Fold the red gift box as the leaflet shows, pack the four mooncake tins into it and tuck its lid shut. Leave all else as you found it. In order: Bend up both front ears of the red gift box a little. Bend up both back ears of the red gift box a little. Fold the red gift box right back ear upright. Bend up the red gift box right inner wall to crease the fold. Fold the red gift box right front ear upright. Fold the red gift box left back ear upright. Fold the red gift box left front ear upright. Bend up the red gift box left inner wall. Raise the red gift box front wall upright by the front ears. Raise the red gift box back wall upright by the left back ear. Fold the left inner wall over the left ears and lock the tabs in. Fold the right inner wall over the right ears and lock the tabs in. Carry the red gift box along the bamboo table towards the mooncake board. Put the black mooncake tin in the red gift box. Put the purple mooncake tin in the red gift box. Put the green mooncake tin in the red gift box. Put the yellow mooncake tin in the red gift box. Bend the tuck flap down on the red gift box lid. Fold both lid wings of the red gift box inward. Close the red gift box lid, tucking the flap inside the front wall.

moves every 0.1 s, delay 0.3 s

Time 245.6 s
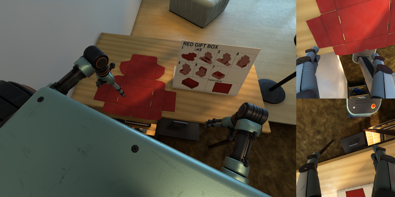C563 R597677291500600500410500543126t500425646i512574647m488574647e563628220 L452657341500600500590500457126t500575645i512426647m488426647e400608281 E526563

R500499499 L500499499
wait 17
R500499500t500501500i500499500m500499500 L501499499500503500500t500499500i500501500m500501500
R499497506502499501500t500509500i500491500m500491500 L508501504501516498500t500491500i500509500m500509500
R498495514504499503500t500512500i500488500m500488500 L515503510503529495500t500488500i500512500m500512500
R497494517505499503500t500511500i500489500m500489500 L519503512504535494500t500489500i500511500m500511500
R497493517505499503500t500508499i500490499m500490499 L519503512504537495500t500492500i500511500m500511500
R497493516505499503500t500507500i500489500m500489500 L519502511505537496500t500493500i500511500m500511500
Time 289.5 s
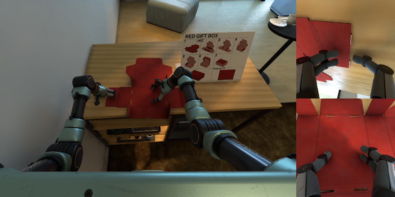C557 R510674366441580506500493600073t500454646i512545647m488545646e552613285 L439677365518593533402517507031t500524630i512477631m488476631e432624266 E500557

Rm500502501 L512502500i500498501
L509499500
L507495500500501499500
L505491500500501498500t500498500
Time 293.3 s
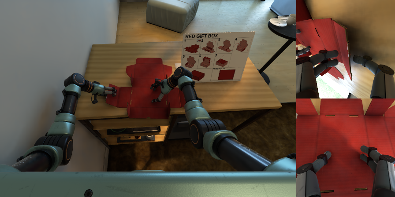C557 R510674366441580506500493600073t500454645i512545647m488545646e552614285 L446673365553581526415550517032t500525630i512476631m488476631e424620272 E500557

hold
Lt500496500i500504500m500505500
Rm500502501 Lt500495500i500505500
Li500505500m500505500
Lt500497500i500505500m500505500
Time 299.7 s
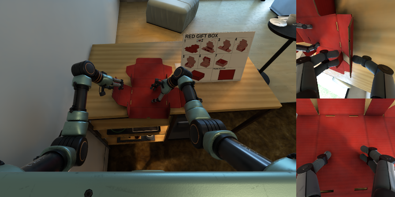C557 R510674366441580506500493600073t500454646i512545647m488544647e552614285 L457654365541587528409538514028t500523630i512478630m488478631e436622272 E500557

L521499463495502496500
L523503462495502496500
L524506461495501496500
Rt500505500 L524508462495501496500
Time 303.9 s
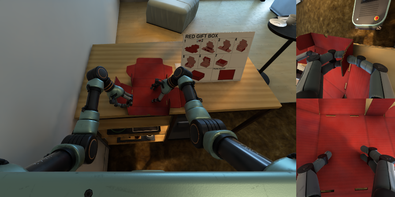C557 R510674366441580506501493600073t500456646i512545647m488546647e552613285 L475665342552583479415551488001t500511629i512493630m488494630e444621274 E500557

Rt500499500m500497500 L505503514502501502500
Rt500498501m500496500 L506504515502501504500
Rt500496501m500495500 L506506515502501505500t500481488i500516489m500517488
Rt500495501m500494500 L505507514502501506500
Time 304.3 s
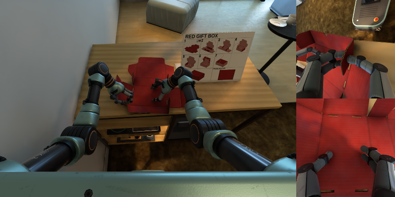C557 R511674366441581507501492600071t500458645i512545647m488548647e552613285 L475664346551583477414549488001t500511628i512493630m488493631e444618280 E500557

L504508513502501506500t500483491m500517487
Rt500494501m500494500 L504509511502501506500
Rt500494501m500493500 L504510511502501506500t500485493m500518485
Rt500493501 L503511510502501506500
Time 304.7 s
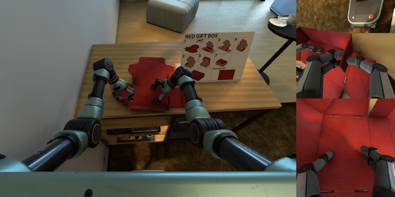C557 R510674366441580507501492600071t500458645i512545647m488547647e552613285 L475665351542588478409541491000t500509626i512493630m488493632e447614285 E500557

L503511508502501506500t500486496m500519485
Rt500494501 L502510506502501505500
Rm500497501 L502510505501501505500
L502510504501501504500
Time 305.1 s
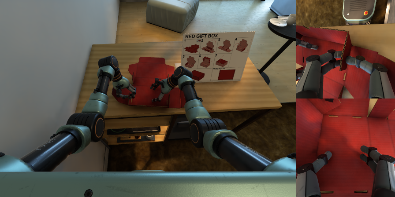C557 R510674366441580506501493600072t500455645i512545647m488543646e552613285 L475668355533592479406533494000t500509625i512493630m488493631e450610288 E500557

Rt500495501 L501510503501501503500
Rm500498501 L501509502501500502500m500519484
L501509500501500502500
R499509495t500499500i500498500 L500508496
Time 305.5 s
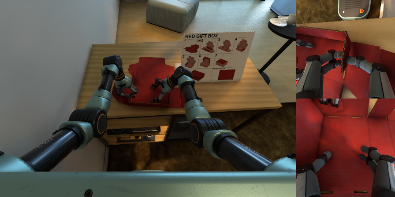C557 R510674366441580507501492600072t500454646i512545647m488543647e551613285 L475669358526594480403526496000t500509626i512493629m488493632e453607291 E500557

R498506495500500499500t500505500i500495500m500496500 L500507493
R498500496t500509499i500492499m500493499
R500492496500500501500m500494499 Lt500486495m500519483
R506475497501500506500t500504500i500498500m500497500
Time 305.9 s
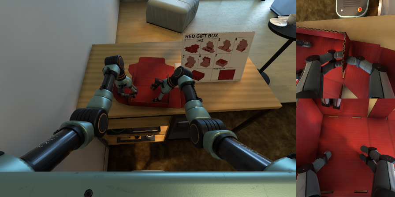C557 R510674366441580507501492600072t500455646i512544647m488543647e551613284 L475670358523595481403523497000t500509626i512493629m488494631e454607291 E500557

R515459498502499512500t500493500i500506500m500506500 L501507493
R520460497503499515500i500507501
R523466497503499517500m500505500
R522475497503498518500 Lm500519482
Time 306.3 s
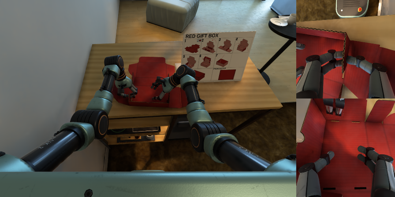C557 R512666364437577507501492600059t500462645i512538646m488538646e553615281 L475670357523595481403523497000t500509626i512493629m488494631e454608289 E500557

R522480497503498518500
R520486496503499517500
R518491496503499517500
R514500496504499517500
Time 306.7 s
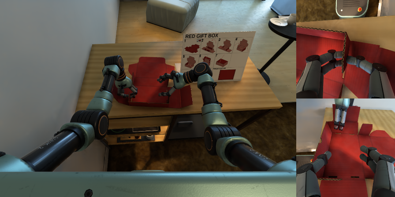C557 R521653363419558509502488599072t500455645i512544647m488544646e564618279 L475670357523595481403523497000t500509626i512493629m488494631e454608289 E500557

R512507496505499517500 Lt500486496m500520481
R508513496508500514500
R504516496511500509500
R501513496512499505500
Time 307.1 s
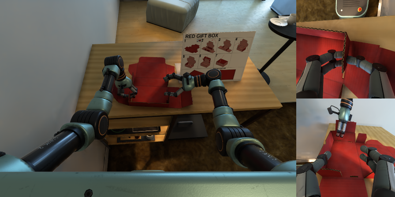C557 R528650362407535510504483598072t500455645i512544647m488544646e574617278 L475670357523596481403523497000t500509626i512493629m488494631e454608289 E500557

R499507498512499501500
R499505497513500500500
R500506496512500499500
R500507497507500499500 Lt500485493i500515492
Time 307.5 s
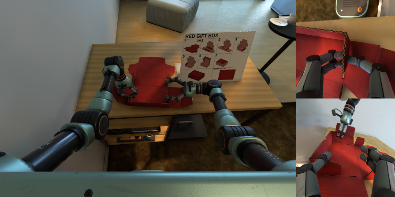C557 R530655361403521513506468594072t500455645i512544647m488544646e576616278 L475670357523596481403523497000t500510628i512494628m488494630e454608289 E500557

Rt500494501
Rt500491501
Rt500490501
R499506496t500488500
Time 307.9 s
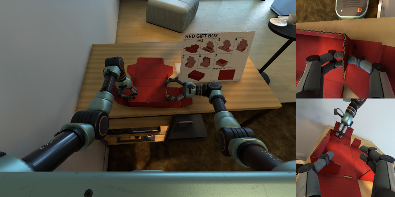C557 R530655361403519516506456590066t500461645i512544647m488544646e576617278 L475671357523596481403522496000t500510629i512494628m488495630e454608289 E500557

Rt500488500
Rt500487500
Rt500486499 Lt500488494i500511495m500515488
Rt500485499 Lt500496498i500504498m500506496
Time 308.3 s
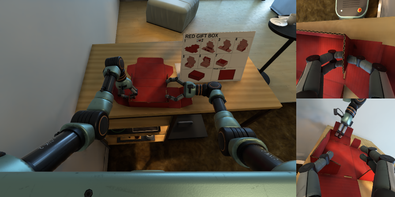C557 R530655361403519516506456590067t500460646i512544647m488544646e576617278 L475671356523595481403522496000t500510629i512494628m488495630e454608289 E500557

Rt500484499 Lt500501500i500499500m500499500
Rt500484499 Lt500502500i500498500m500498500
Rt500483499 Lt500504501i500497500m500497500
Rt500483498 Lt500505500i500496500m500496500
Lt500510500i500490501m500488500
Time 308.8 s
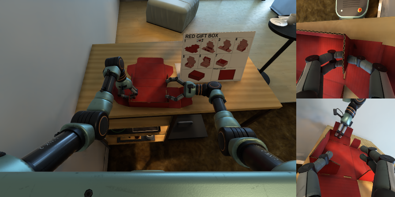C557 R530655361403519516507456590069t500458646i512544647m488544646e576617278 L475671356523595481403523496001t500511629i512493629m488494630e454608289 E500557

Rt500484498 Lt500506500
Li500493501
Li500496501
hold
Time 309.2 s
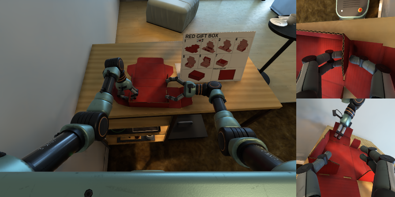C557 R530655362403519516507456590072t500455645i512544647m488544646e576617278 L476672356524595481403523497015t500518629i512486629m488487630e454609288 E500557

hold
L500499500
L502497501
L504494503501500500500
L503492510506500498500
Rt500485499 L501493518512500496500
